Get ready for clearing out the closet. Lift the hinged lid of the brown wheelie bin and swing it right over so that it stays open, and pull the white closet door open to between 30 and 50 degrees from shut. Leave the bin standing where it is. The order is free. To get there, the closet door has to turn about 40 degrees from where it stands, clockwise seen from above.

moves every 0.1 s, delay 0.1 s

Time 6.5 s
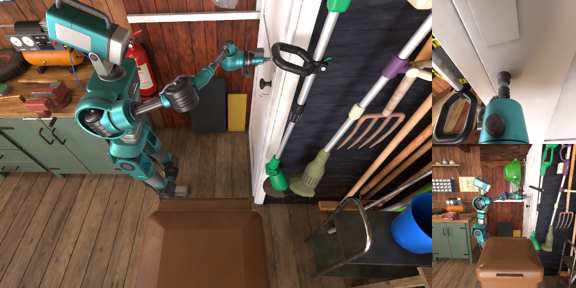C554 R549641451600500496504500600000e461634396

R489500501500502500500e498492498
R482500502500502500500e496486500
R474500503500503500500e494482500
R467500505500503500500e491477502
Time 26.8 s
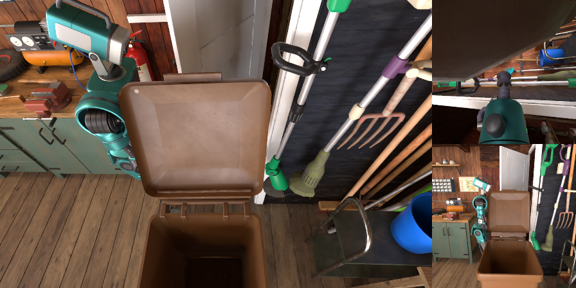C554 R483694399571480432515598486040e397729393

hold
hold
R500500500
hold
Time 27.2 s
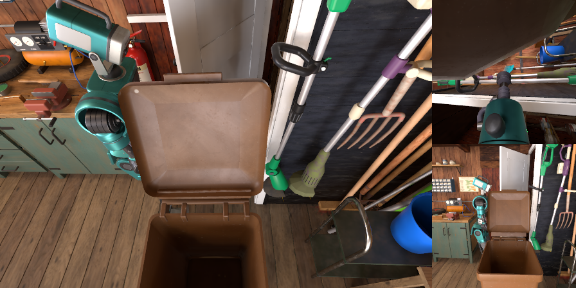C554 R484694400572480434515598486040e398729392

hold
hold
hold
hold
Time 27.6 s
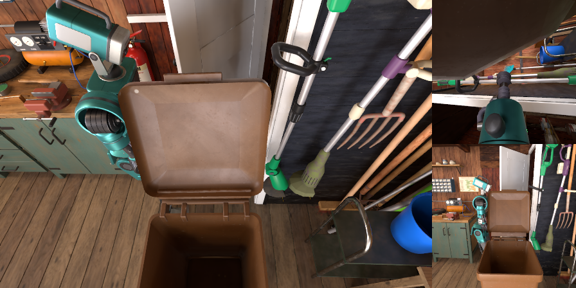C554 R484694400572480434515598486040e398729393

hold
hold
hold
hold
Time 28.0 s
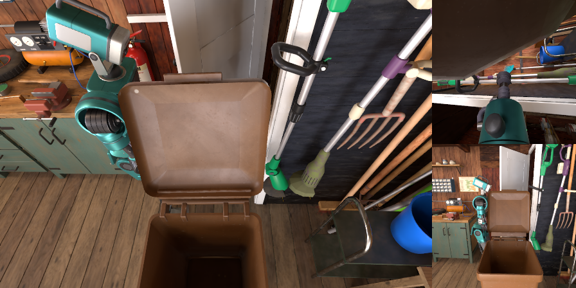C554 R484694400572480434515598486040e398729393

done
